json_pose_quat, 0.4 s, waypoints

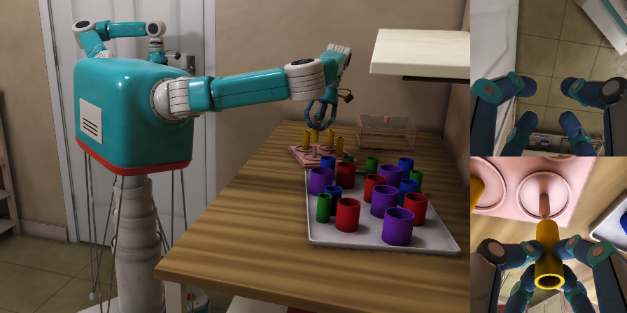R 448 -382 119, -29 3 -96, -82 -52 23, 17, tips 0 -15 122, 15 0 122, 0 16 122, -16 0 122. L 302 385 161, -1 0 -100, 0 -100 0, 31, tips 0 23 123, 22 0 123, 0 -22 123, -22 0 123. Base. Camera -526 -1282 474, 56 76 -33, 81 -59 1
{"right": {"position": [0.448, -0.382, 0.119], "rotation": [0.058, 0.862, -0.485, -0.134], "gripper": 0.017, "thumb": [0.000, -0.015, 0.122], "index": [0.015, 0.000, 0.122], "middle": [0.000, 0.016, 0.122], "ring": [-0.016, 0.000, 0.122]}, "left": {"position": [0.302, 0.385, 0.161], "rotation": [0.001, -1.000, 0.000, 0.003], "gripper": 0.031, "thumb": [0.000, 0.023, 0.123], "index": [0.022, 0.000, 0.123], "middle": [0.000, -0.022, 0.123], "ring": [-0.022, 0.000, 0.123]}, "base": [0.000, 0.000, 0.000]}

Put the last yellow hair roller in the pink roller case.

{"right": {"position": [0.450, -0.380, 0.113], "rotation": [0.056, 0.863, -0.485, -0.130], "gripper": 0.003, "thumb": [0.000, -0.007, 0.119], "index": [0.002, 0.000, 0.117], "middle": [0.000, 0.005, 0.117], "ring": [-0.005, 0.000, 0.117]}, "left": {"gripper": 0.032, "index": [0.023, 0.000, 0.123], "middle": [0.000, -0.023, 0.123], "ring": [-0.023, 0.000, 0.123]}}
